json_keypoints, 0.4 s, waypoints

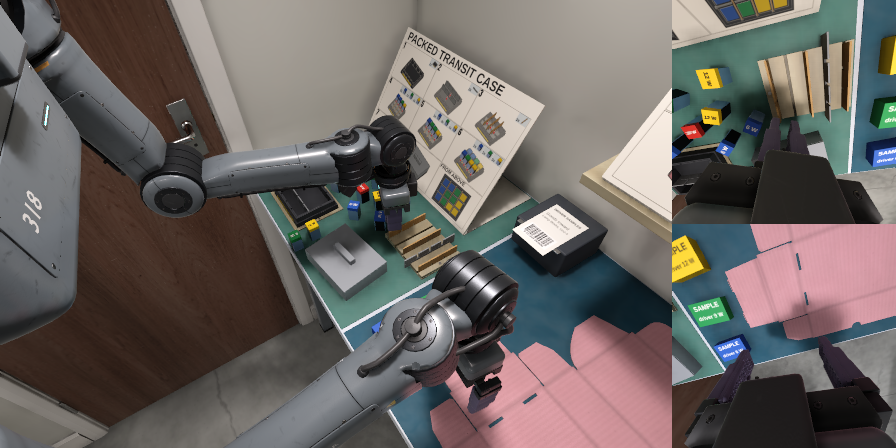R 414 -168 134, 0 0 -100, 0 -100 0, 94. L 486 174 69, 0 0 -100, -27 -96 0, 14. Base. Camera 239 -351 739, 15 64 -75, 92 -37 -13
{"right": {"points": [414.0, -168.0, 253.9, 414.1, -111.1, 133.8, 414.1, -225.1, 133.9]}, "left": {"points": [486.2, 173.7, 189.1, 481.2, 157.1, 69.2, 490.5, 189.9, 69.1]}, "base": [0.0, 0.0, 0.000]}

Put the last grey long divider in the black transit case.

{"right": {"points": [414.1, -168.1, 253.9, 414.1, -111.1, 133.9, 414.1, -225.1, 133.9]}, "left": {"points": [531.1, 107.6, 182.6, 532.9, 91.1, 62.6, 529.8, 125.1, 62.7]}, "base": [0.0, -0.2, 0.000]}
